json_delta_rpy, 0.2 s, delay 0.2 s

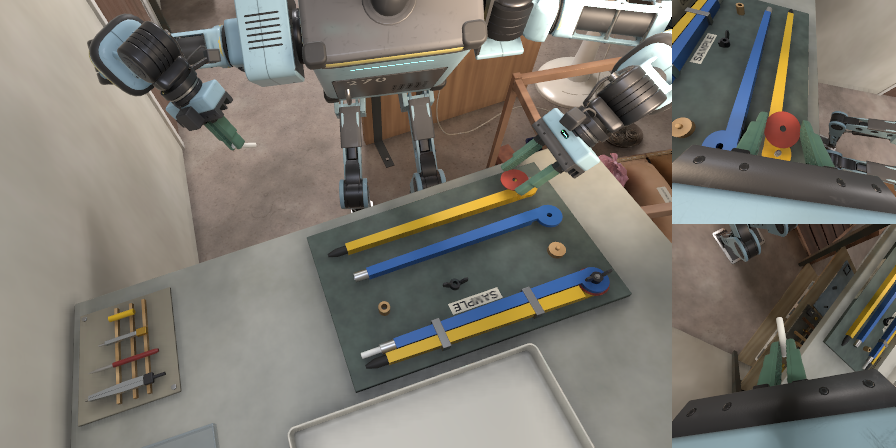R 358 -319 133, 15 38 -91, 32 85 41, 8. L 459 199 64, 16 -73 -67, -98 -21 -1, 46. Base. Camera 929 -73 727, -52 -8 -85, 4 99 -12

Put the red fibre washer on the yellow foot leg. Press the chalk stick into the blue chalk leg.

{"right": {"position": {"x": 0.6, "y": -3.8, "z": -0.1}, "rotation": {"roll": 0.0, "pitch": 0.0, "yaw": -0.8}, "grip": 0.00}, "left": {"grip": 0.40}}
